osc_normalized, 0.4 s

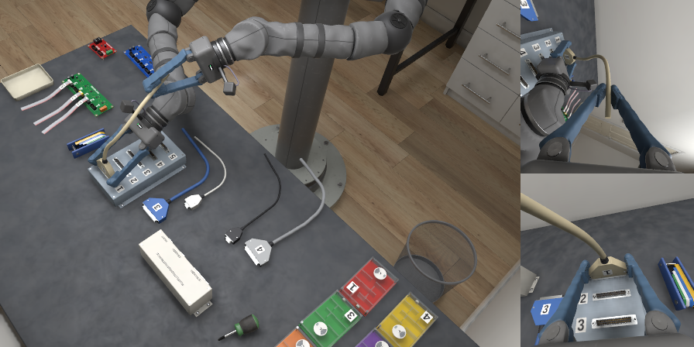R 684 -513 62, 66 -60 -45, -67 -74 0, 68. L 595 -396 277, 44 -83 -34, 16 -30 94, 5. Camera 1351 -134 1073, -58 0 -82, -11 99 8

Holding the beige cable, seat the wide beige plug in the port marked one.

[0.000, 0.000, -0.012, 0.000, 0.000, 0.000, 0.06, 0.001, -0.004, -0.002, 0.000, 0.000, 0.000, 0.52]
